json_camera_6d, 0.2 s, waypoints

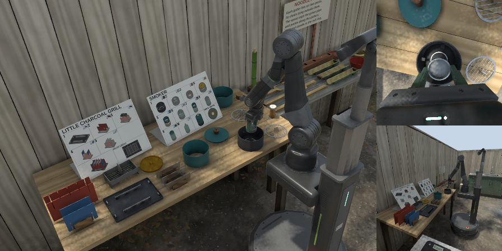R 342 7 1970, -3 74 67, 63 -51 59, 57. Base. Camera 1331, -8 -80 -60
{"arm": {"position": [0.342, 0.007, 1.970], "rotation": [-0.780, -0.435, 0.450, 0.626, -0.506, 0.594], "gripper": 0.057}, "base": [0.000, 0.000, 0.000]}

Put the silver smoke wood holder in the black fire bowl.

{"arm": {"position": [0.341, 0.016, 1.976], "rotation": [-0.780, -0.435, 0.450, 0.625, -0.507, 0.593], "gripper": 0.047}, "base": [0.000, 0.000, 0.000]}
